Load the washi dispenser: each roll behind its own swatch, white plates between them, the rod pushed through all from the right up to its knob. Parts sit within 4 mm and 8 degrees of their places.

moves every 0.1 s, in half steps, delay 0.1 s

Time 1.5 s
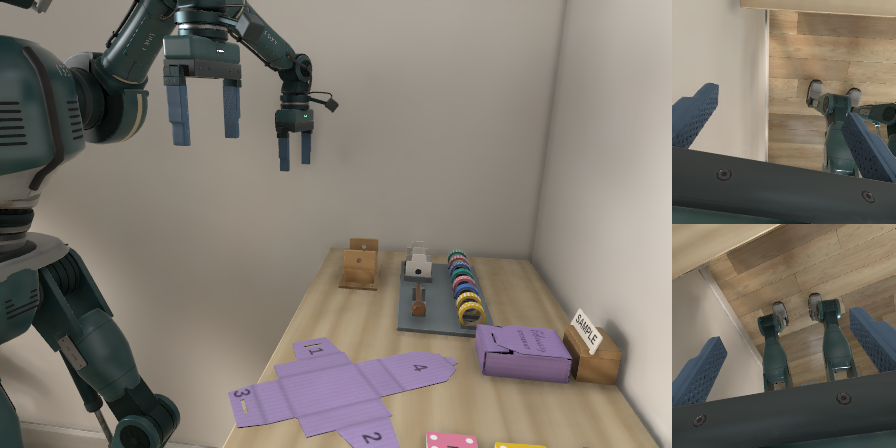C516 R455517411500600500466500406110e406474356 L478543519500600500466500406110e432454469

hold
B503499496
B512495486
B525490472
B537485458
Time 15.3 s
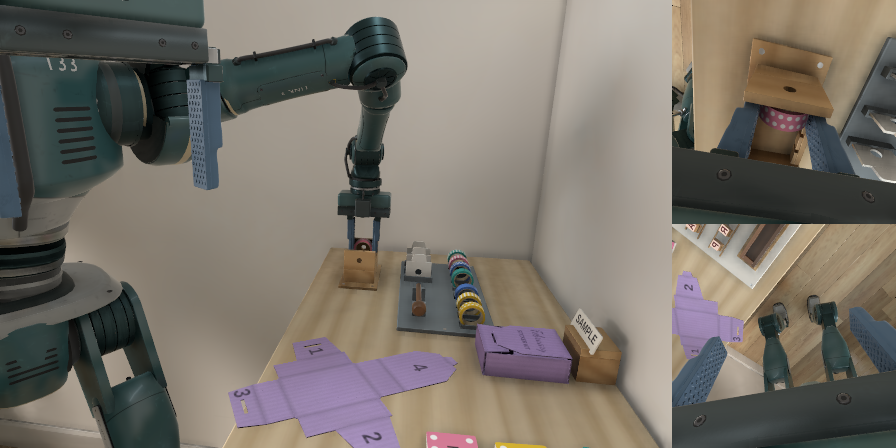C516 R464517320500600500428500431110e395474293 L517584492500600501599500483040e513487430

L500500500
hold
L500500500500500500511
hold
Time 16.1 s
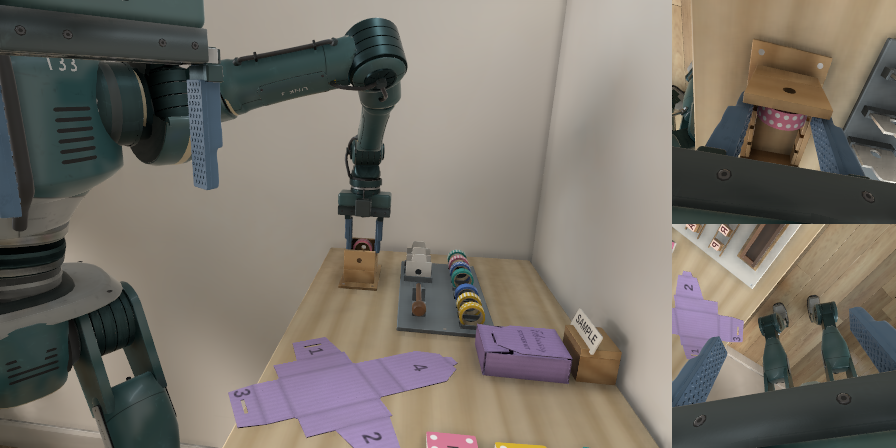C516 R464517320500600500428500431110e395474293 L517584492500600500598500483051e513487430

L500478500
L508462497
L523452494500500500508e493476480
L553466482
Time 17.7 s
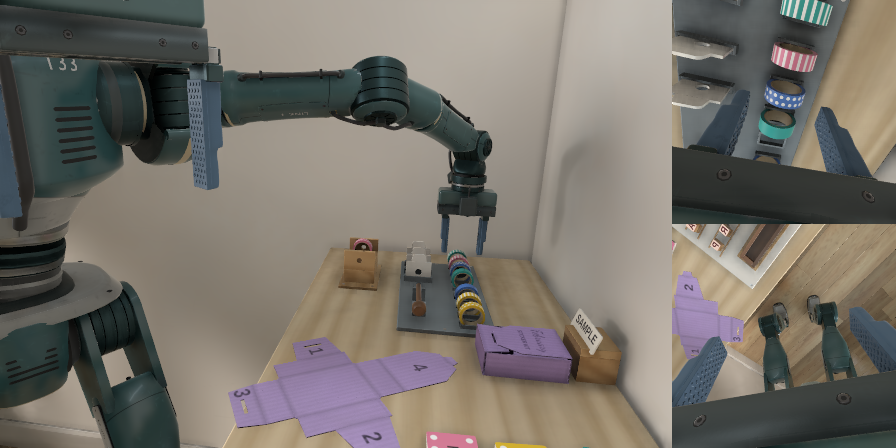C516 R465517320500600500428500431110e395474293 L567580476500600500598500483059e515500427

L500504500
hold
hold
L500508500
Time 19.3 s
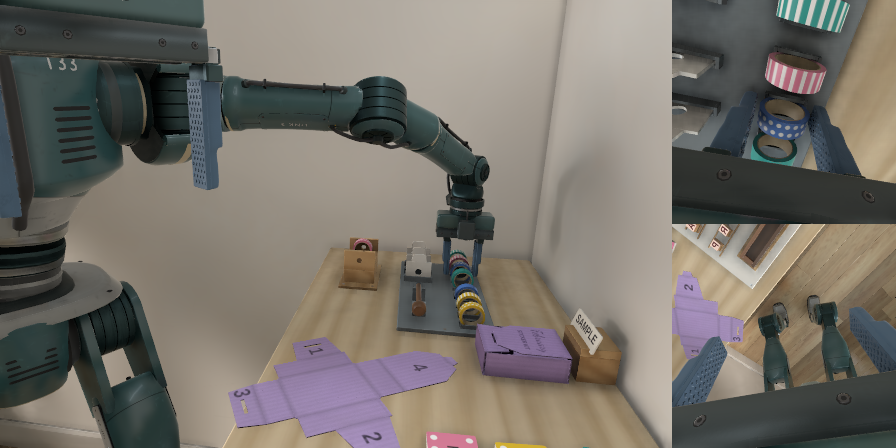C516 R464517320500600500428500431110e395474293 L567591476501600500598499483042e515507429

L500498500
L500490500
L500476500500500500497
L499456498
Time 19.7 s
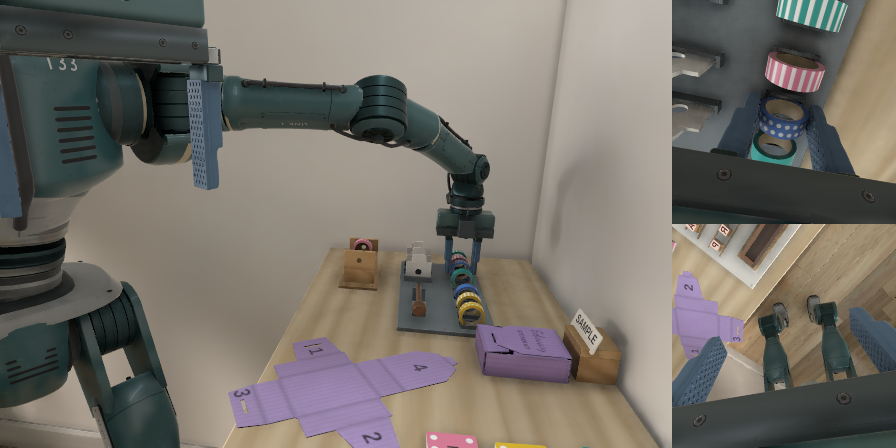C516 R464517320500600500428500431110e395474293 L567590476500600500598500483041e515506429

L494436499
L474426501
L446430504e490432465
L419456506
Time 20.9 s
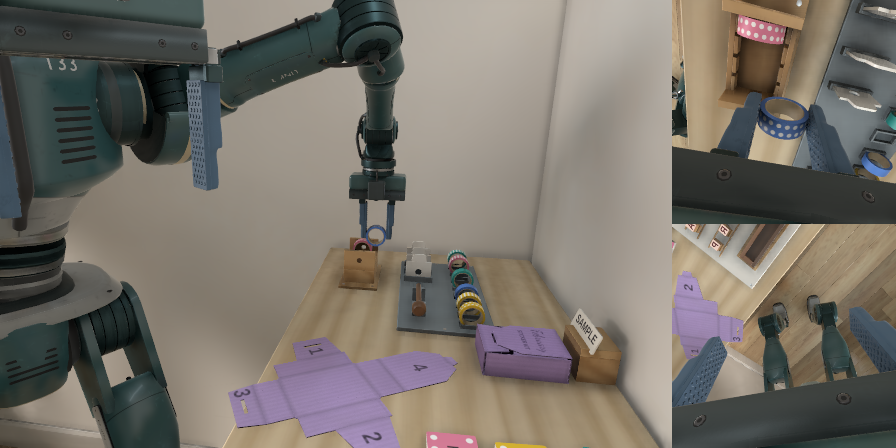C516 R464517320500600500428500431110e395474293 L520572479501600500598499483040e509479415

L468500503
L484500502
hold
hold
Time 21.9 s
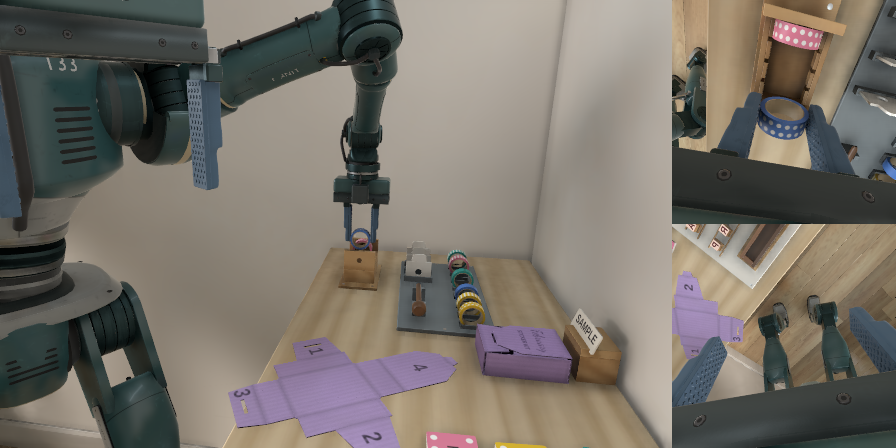C516 R464517320500600500428500431110e395474293 L514575479500600500599500483040e509479416

L500540497
L500530497
L500518500
hold
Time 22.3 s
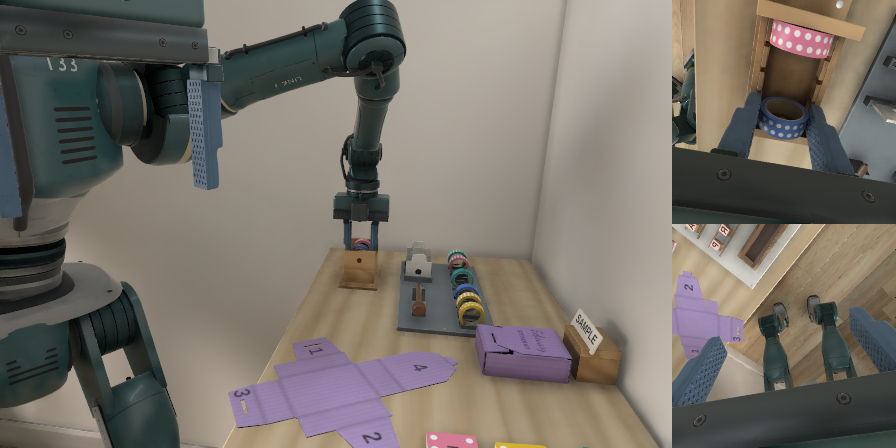C516 R464517320500600500428500431110e395474293 L515584479500600500599500483040e511483419

hold
hold
L500500497
L499500496500500500511
hold
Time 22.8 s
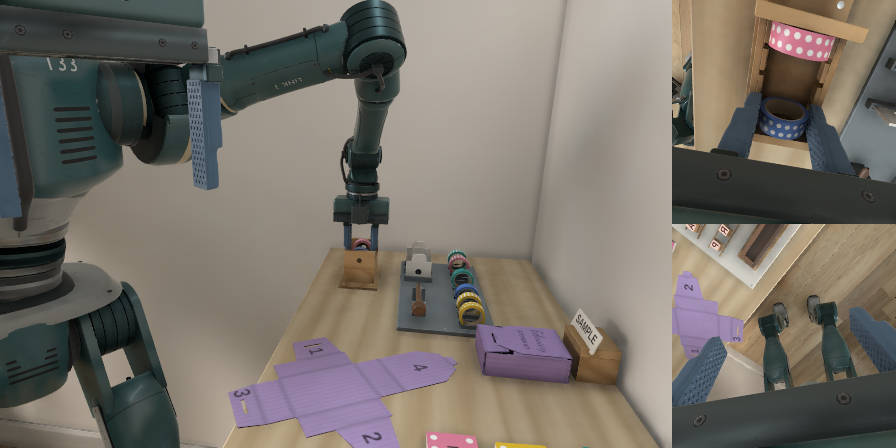C516 R464517320500600500428500431110e395474293 L515585479501600500598500483040e511483419

hold
hold
L500498500
L500490500
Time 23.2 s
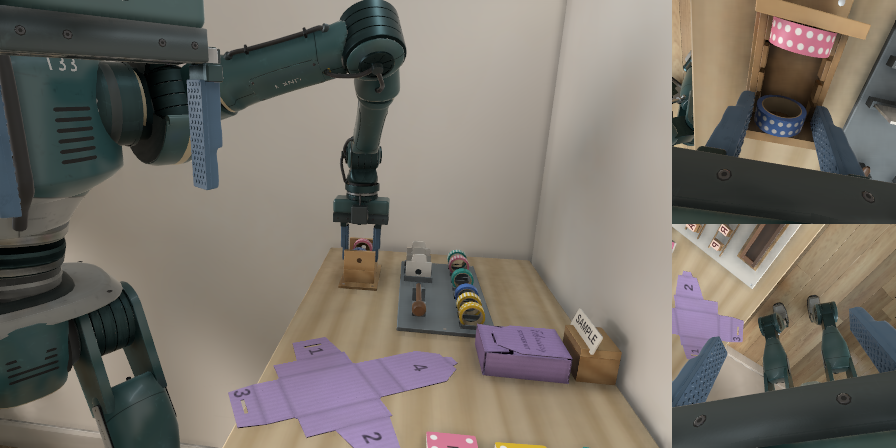C516 R464517320500600500428500431110e395474293 L514585478501600500599500483051e511483419

L502480499
L507462495e490478483
L515450487500500500508e485472472
L538464463e484484457
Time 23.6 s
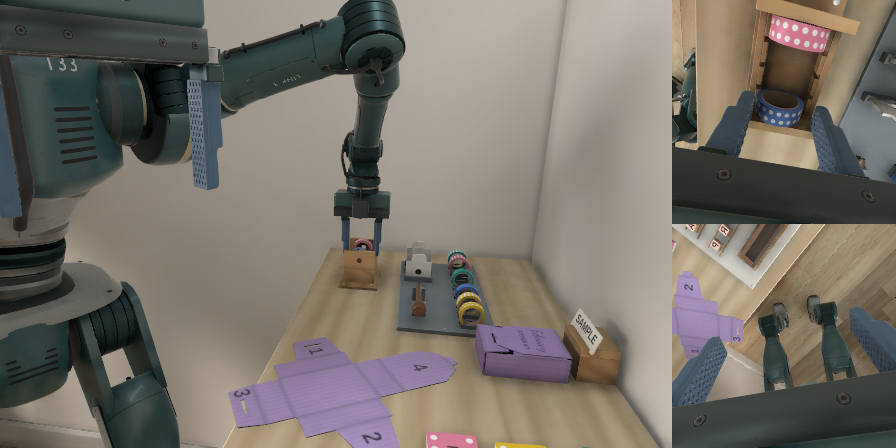C516 R465517320500600500428500431110e395474293 L515578478501600501599500483051e509479415

L560482440e485498447
L572496429e485508444
L575502430e486514449
L575500430e488518455
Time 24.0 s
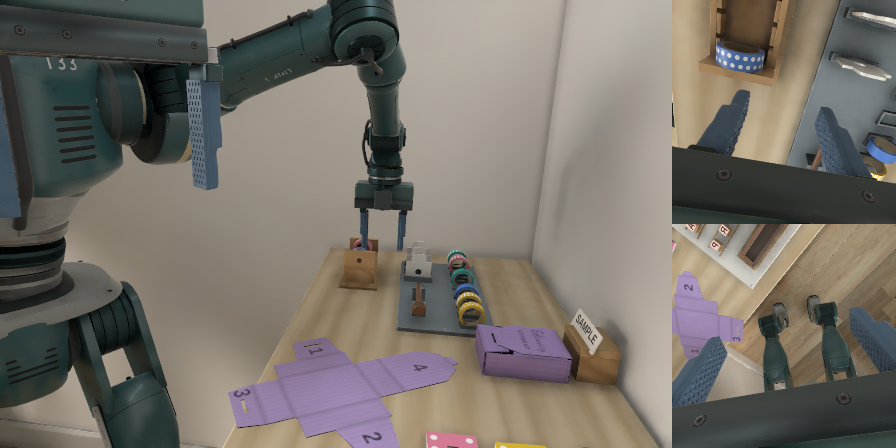C516 R464517320500600500428500431110e395474293 L527575467500600500598500483059e507479406

L575500430e488518459
L574500428e491520467
L574500428e492522471
L575500430e495522479
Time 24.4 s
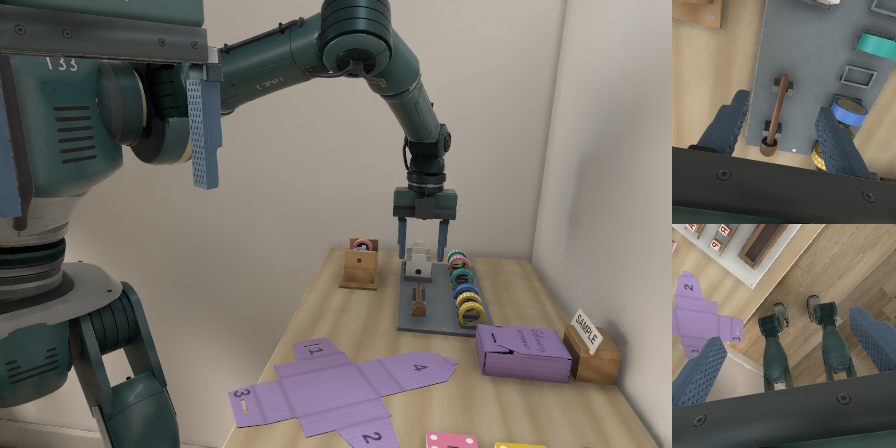C516 R464517320500600500428500431110e395474293 L543575451500600500598500483059e505484398

L570502433e500526486
L555518449e505532494
L536534467e507534500
L517534486e507526503
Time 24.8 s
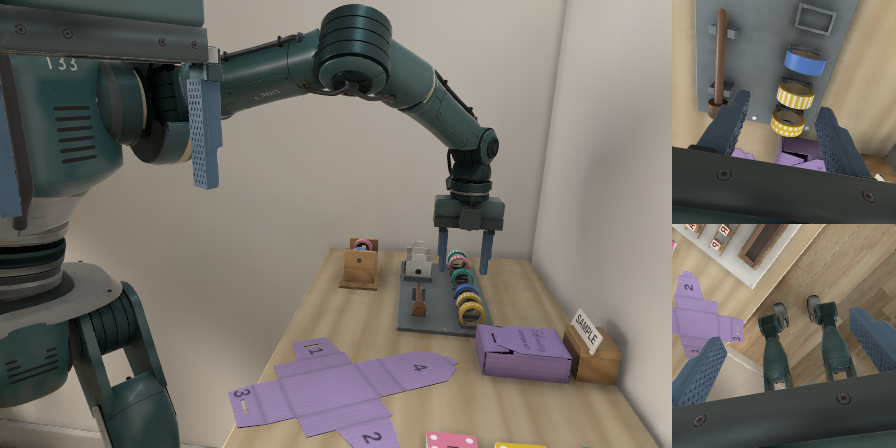C516 R464517320500600500428500431110e395474293 L558577437500600500598500483059e505490394

L505524497e503516500
L501512502e502504503
hold
L500500500
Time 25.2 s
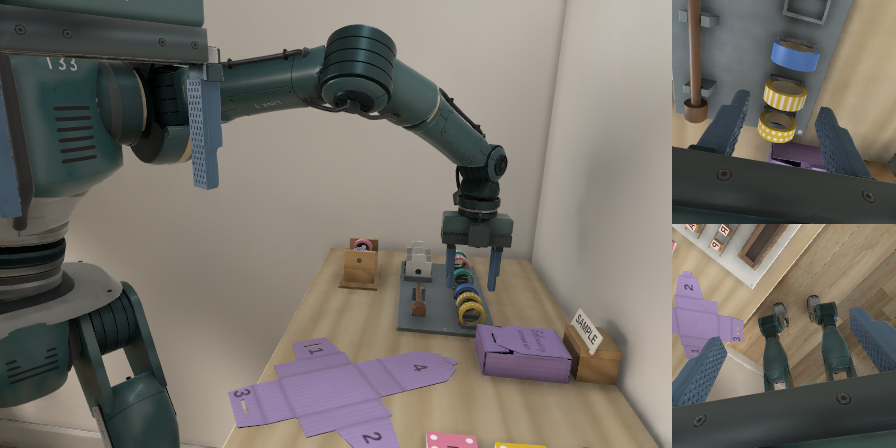C516 R464517320500600500428500431110e395474293 L560582435500600500598500483059e506494395

hold
hold
L500508500
L502518499
L502532499
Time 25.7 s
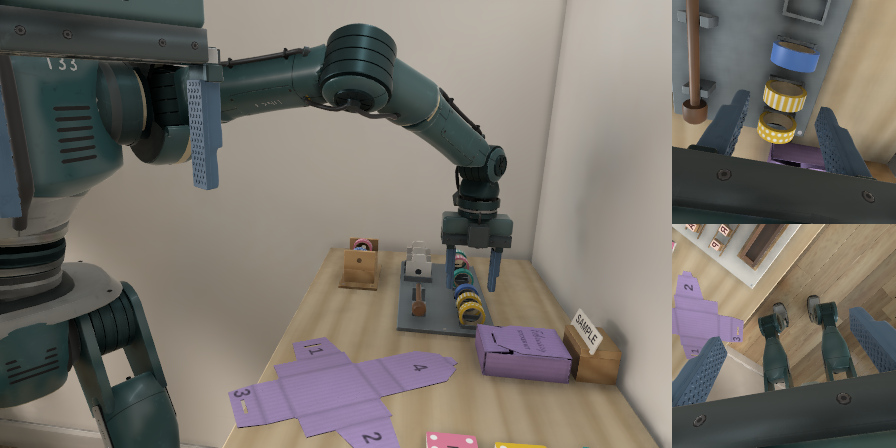C516 R464517320500600500428500431110e395474293 L560583435501600500598499483059e506494395

L501540502
L501536502
L500524500
L500510500502500499500
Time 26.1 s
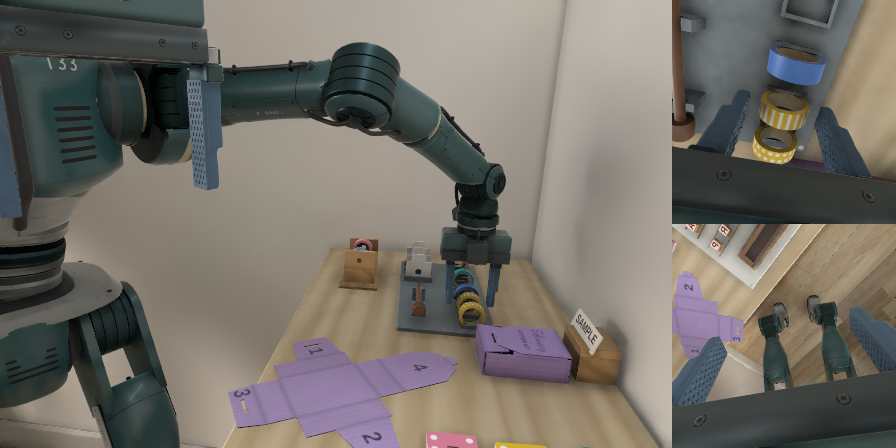C516 R465517320500600500428500431110e395474293 L560591435500600500598500483059e507500396

hold
hold
L500500500500500500479
hold
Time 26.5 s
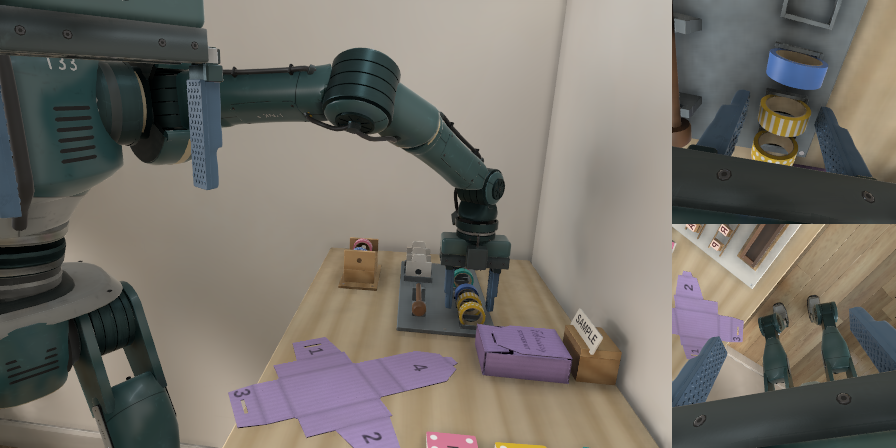C516 R464517320500600500428500431110e395474293 L560592435501600501598499483059e507500396

hold
hold
L500498500
L500488500
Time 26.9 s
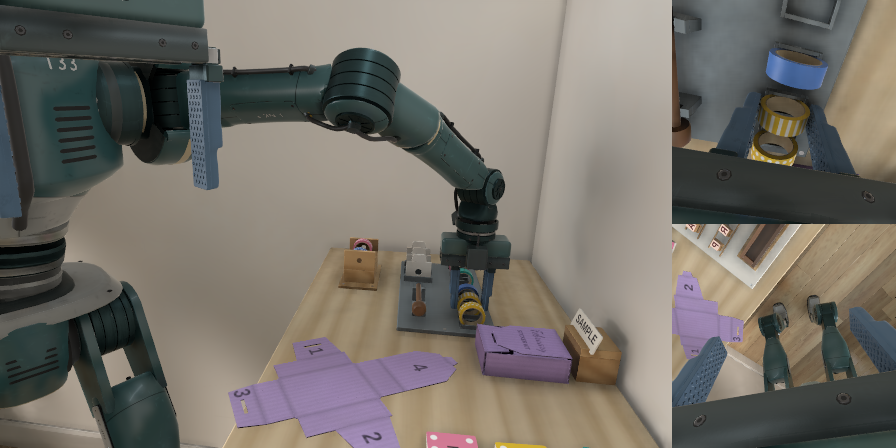C516 R464517320500600500428500431110e395474293 L560592435501600501598499483041e507500396

L500474500500500500497
L500452500e495468496
L495434503e492454496
L480426524e490446500
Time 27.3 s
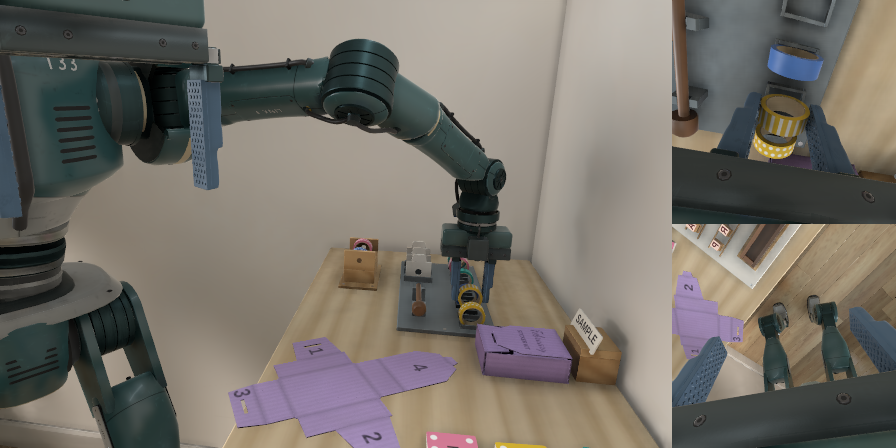C516 R465517320500600500428500431110e395474293 L560584436501600501598499483040e506494395

L460432548e489442505
L443460568e496454515
L432486580e506470525
L429500587e510478535
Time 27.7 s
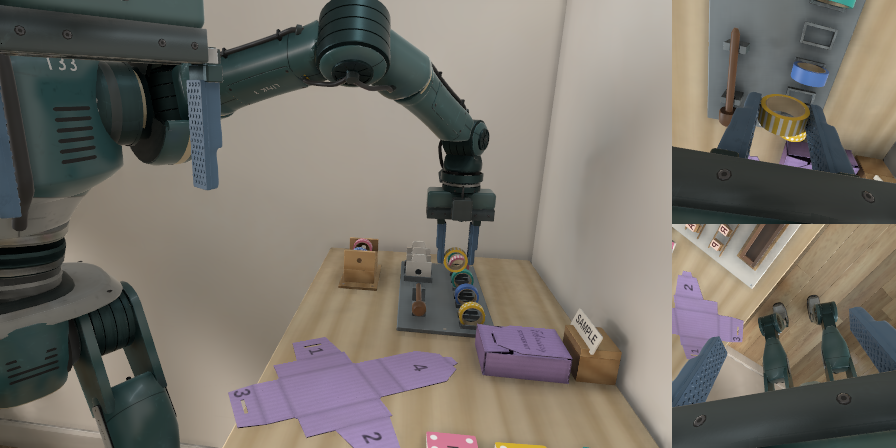C516 R464517320500600500428500431110e395474293 L552572445501600501598499483040e504485396

L429502587e513480542
L428502585e515484548
L430500584e515486553
L428500585e514488558
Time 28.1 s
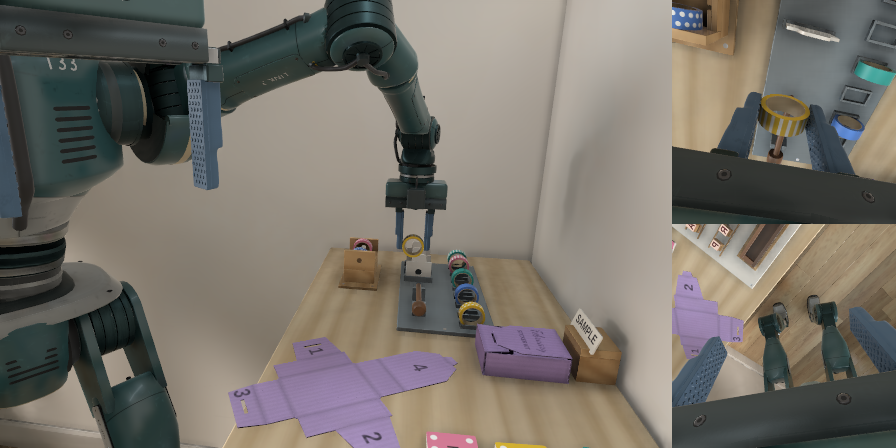C516 R464517320500600500428500431110e395474293 L537572463501600501598499483040e507480405

L431500583e515492563
L440502574e513496560
L450502560
L462500544
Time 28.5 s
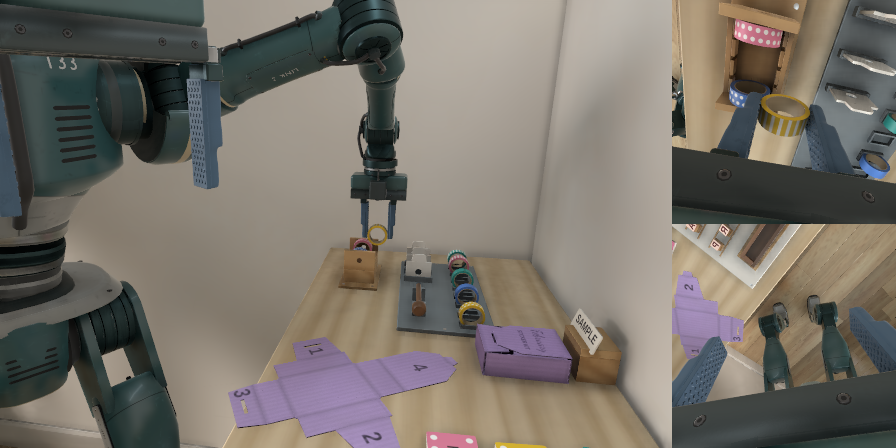C516 R464517320500600500428500431110e395474293 L520573483501600501598499483040e510478420

L477498526
L491500511
hold
hold
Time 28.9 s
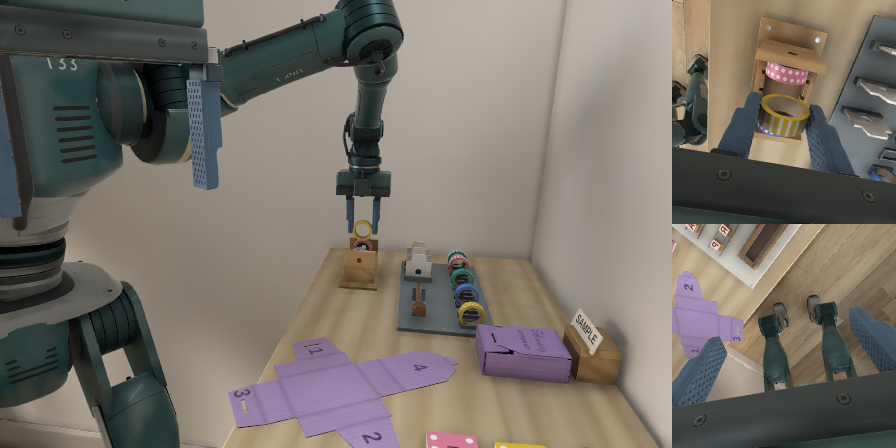C516 R464517320500600500428500431110e395474293 L516572488501600501598499483040e510478423

hold
L500506500
L501514502
L501526502
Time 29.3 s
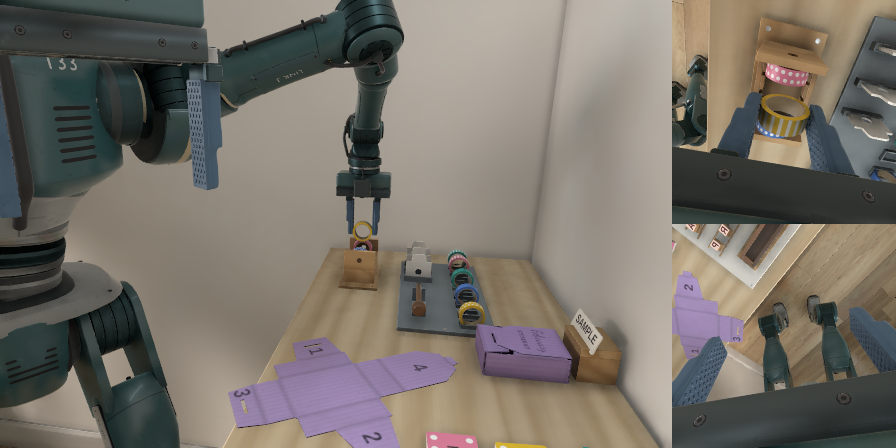C516 R464517320500600500428500431110e395474293 L516574488501600501599500483040e511479424

L500536500
L500540500
L501540502
L501530502
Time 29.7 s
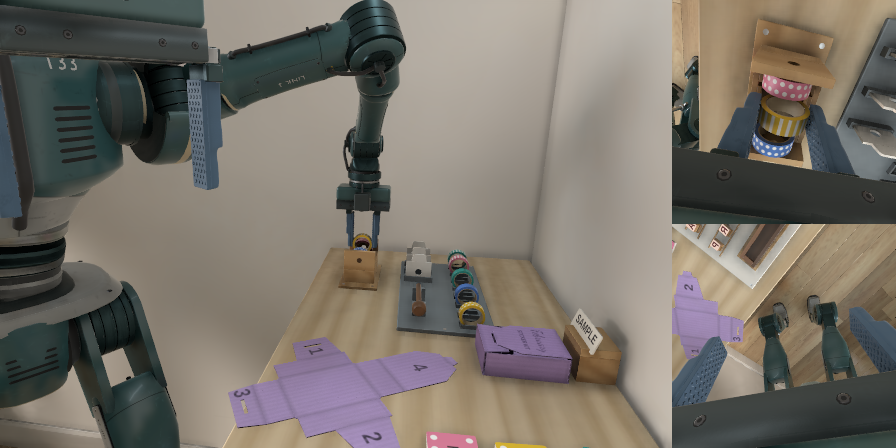C516 R464517320500600500428500431110e395474293 L516582488501600501598500483040e512483427

L500518500
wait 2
L500500500
hold
L500500500498500501512
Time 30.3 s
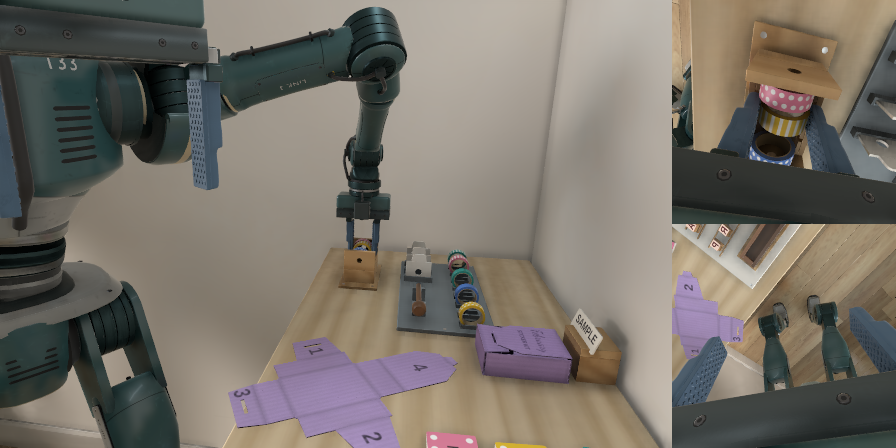C516 R464517320500600500428500431110e395474293 L516585488501600501599499483040e512484428

hold
hold
hold
L500498500
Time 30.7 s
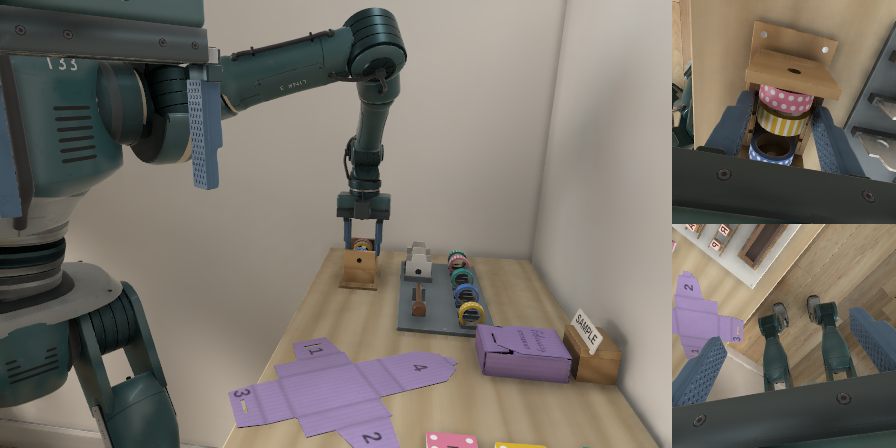C516 R464517320500600500428500431110e395474293 L516585488500600500598500483052e513484428

L500490500
L502478499
L509460496e492476481
L522450489500500500507
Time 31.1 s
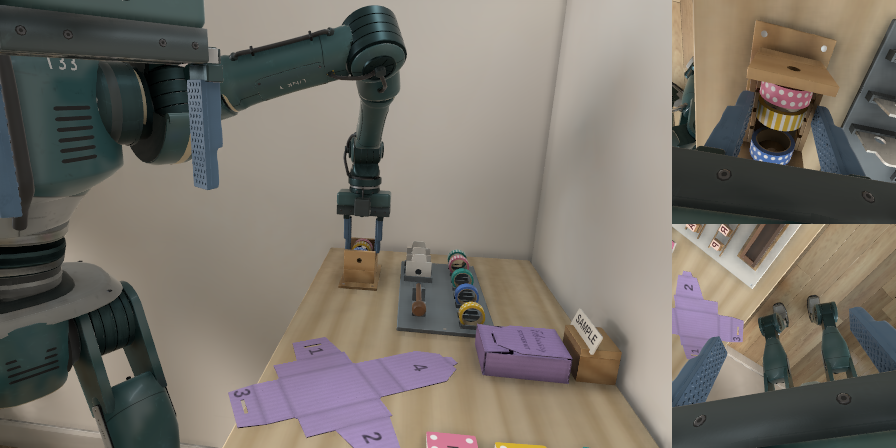C516 R464517320500600500428500431110e395474293 L516582488500600501599500483052e512483427

L551464476
L580486461
L595498455
L597500453
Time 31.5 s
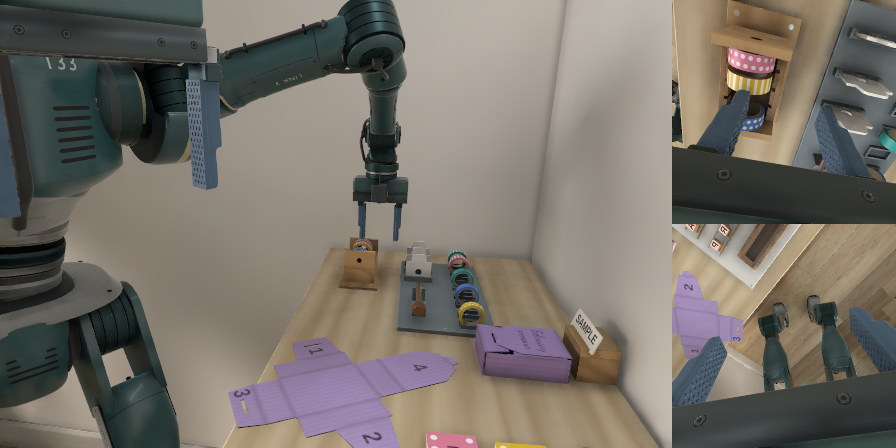C516 R464517320500600500428500431110e395474293 L527575483500600500598500483059e511481420

L597500453e502520482
L597500453
L598500455
L594504456
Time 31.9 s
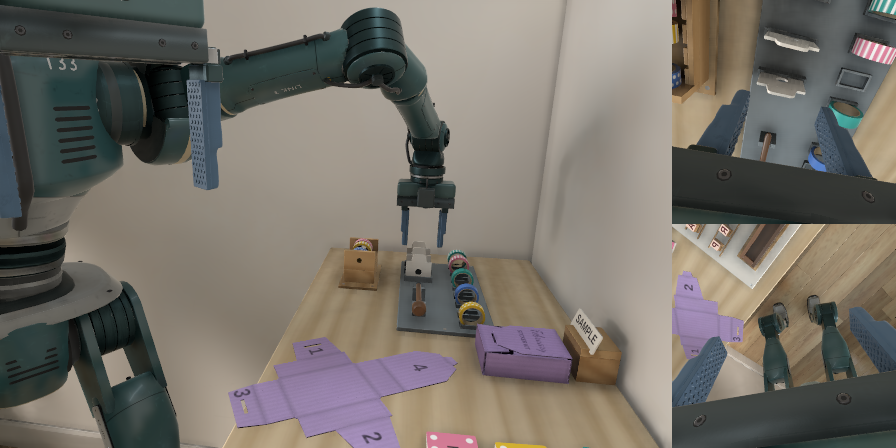C516 R464517320500600500428500431110e395474293 L551575472500600500598500483059e512489415

L573518465
L550530477
L525532490e504520512
L508524497
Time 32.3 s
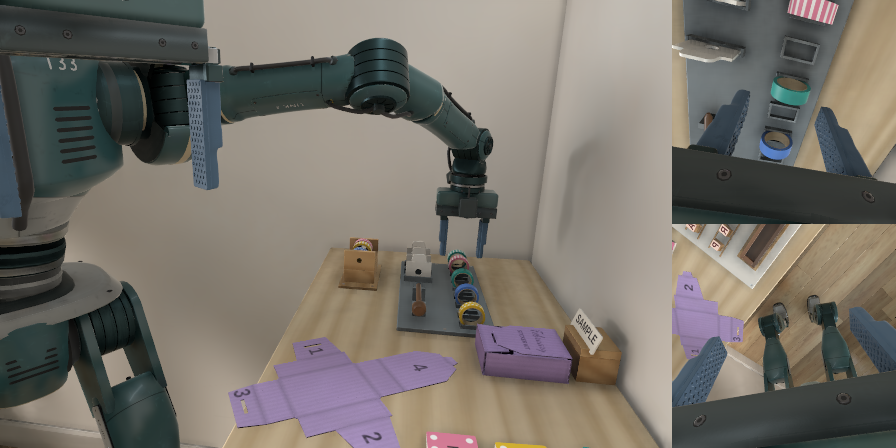C516 R464517320500600500428500431110e395474293 L565579465500600500598500483059e514497418

L500512500
hold
L500502500
hold
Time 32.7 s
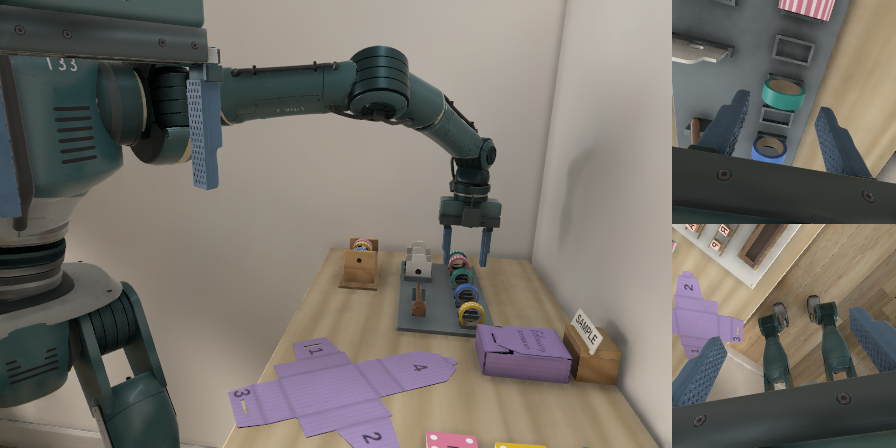C516 R464517320500600500428500431110e395474293 L565582465500600500598500483059e514497418

L500502500
L498508501
L498518501
L500530500
L501540502
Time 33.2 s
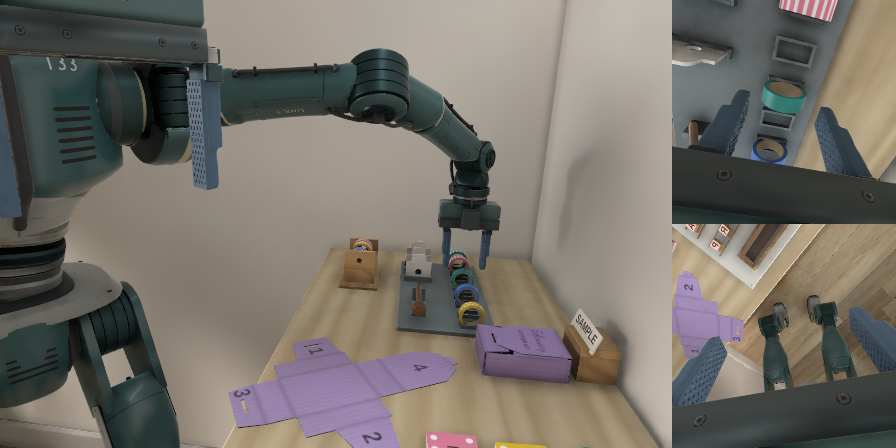C516 R464517320500600500428500431110e395474293 L565585465500600500598500483059e514500418

L501536502
L500524500502500499500
hold
hold
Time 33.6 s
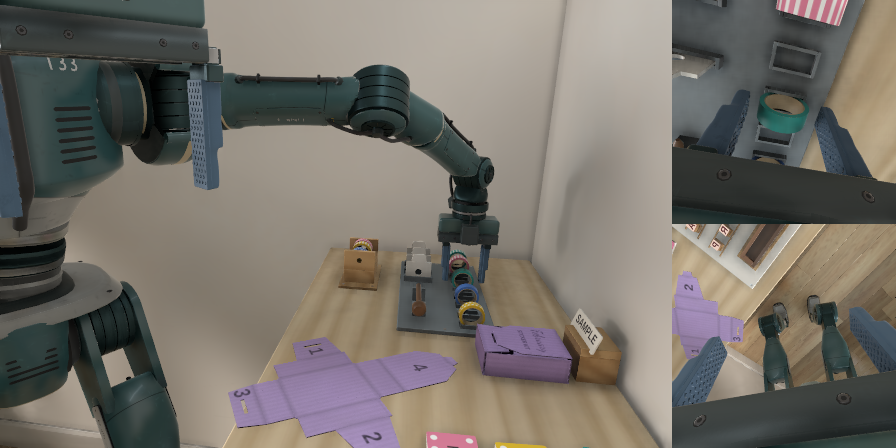C516 R464517320500600500428500431110e395474293 L565591465500600501598500483059e515504419

L502500499
L502500499500500500479
L500500500
hold
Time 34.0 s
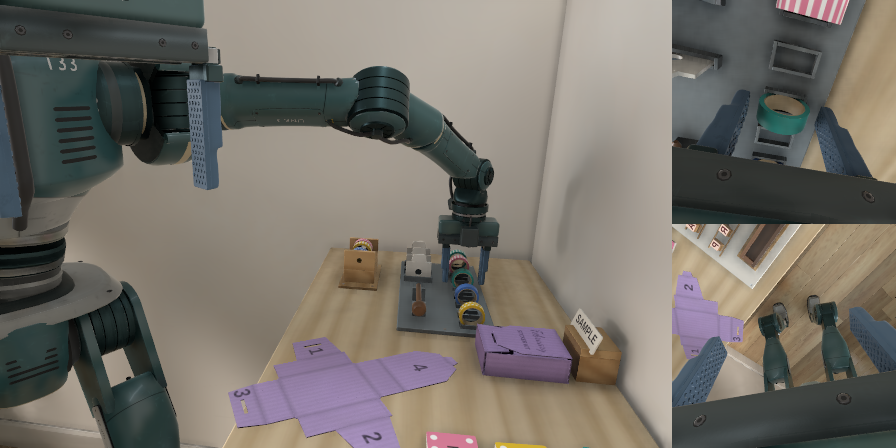C516 R464517320500600500428500431110e395474293 L565591465501600501598500483053e515504419

hold
hold
hold
L500496500500500500497
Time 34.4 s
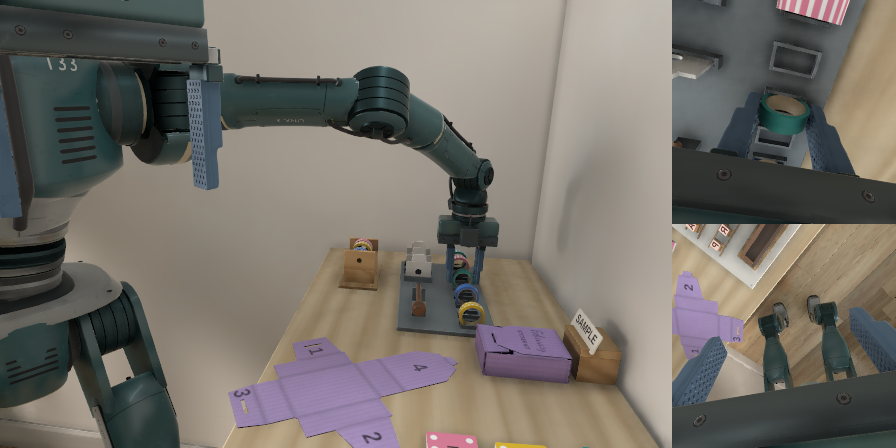C516 R464517320500600500428500431110e395474293 L565591465501600501598500483041e515504419

L500486500
L500466500
L500444500e498464494
L486430505e493444490
